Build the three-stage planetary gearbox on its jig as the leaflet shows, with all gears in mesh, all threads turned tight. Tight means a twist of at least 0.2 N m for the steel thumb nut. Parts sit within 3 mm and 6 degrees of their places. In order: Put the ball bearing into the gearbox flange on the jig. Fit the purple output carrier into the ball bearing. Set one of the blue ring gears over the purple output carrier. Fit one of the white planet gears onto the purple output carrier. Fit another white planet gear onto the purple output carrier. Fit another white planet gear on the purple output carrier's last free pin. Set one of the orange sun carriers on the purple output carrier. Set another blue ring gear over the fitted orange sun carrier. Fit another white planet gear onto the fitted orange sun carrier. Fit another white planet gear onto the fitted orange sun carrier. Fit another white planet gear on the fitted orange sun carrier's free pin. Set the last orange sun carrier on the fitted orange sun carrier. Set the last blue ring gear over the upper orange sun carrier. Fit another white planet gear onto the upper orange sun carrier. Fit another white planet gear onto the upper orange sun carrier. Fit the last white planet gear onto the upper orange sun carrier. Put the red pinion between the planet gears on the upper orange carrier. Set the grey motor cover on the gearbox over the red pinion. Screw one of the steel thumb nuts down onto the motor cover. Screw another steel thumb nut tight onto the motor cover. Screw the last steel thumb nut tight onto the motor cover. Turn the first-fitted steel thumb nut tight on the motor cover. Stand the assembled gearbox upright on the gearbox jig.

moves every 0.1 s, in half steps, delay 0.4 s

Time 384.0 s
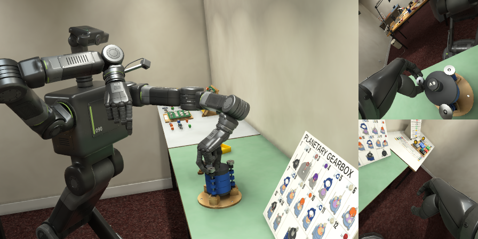C515 R457570514500600500521500402022t515522624i515572626m506544574r490540566l478539559e381524502 L515623551500600501594499535021t515473625i524437626m507436626r490458556l478458551e508576625

L500498503499412501500i500499500
L500500503499418501500t501502500e502446527
L500498503500422500500m500499500r500500501l500501501
L499498501500420500500t500500499r500502503e498482496
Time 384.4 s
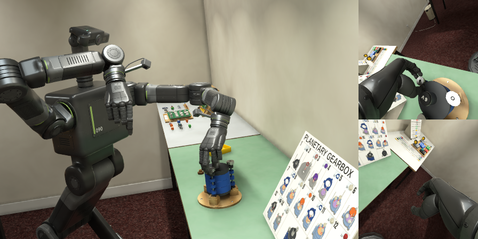C515 R457570514500600500521500402022t515522624i515572626m506544574r490540566l478539559e381524502 L515623551500600501547499588026t515474625i524433626m507433626r490458556l478458551e516574647

L497500500500414500500t500499500r500501506l500501504e500530486
L500498500500404500500r500501504l501503504
L501494501499394499500t499499500r500500503l501502506
L501496501500388497500r500500502
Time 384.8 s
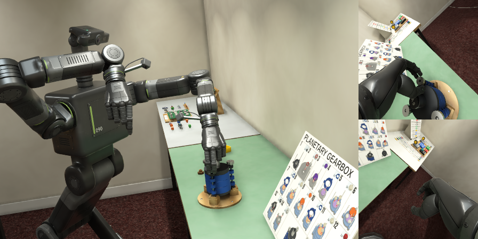C515 R457570514500600500521500402022t515522624i515572626m506544574r490540566l478539559e381524502 L515623551500600500491499600028t516476625i524432626m507432626r490458556l478458551e517563653

L500496500501392499500r500500502
L499496501501404499500r500500502l500500502
L500498503501434499500r500500502
L499498504500468500500r500500502
